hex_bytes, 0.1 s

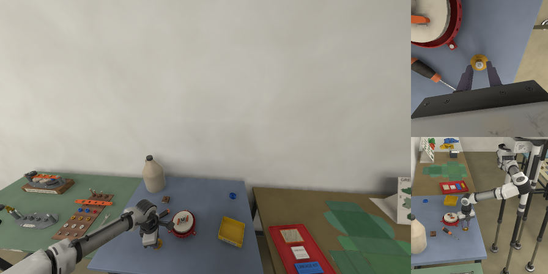R -223 715 310, 1 100 0, 17 -1 -98, 31. Base. Camera 747, 0 49 87, 100 0 0

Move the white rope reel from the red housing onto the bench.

8287E970F8007FF853B88800800800
